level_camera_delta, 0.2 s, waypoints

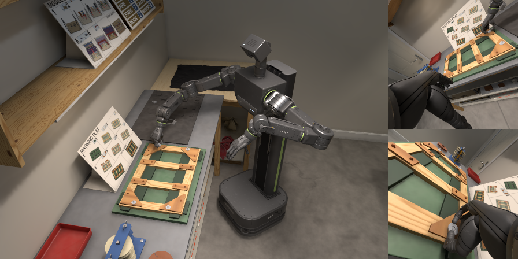R -247 1191 1439, 0 100 0, -45 0 -89, 9, tips 14 24 90, 15 54 93, 6 37 54, -9 35 48, -18 35 44. L 180 1017 1148, 0 100 0, 97 0 23, 81, tips 13 10 103, 18 -89 104, 3 -90 105, -11 -90 102, -24 -88 86. Base. Camera 1243, -2 60 80, 100 3 0

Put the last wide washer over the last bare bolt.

R500507501500500500491t500503498i501494498m500500500r500500500l500500500 L500500500 B500500500
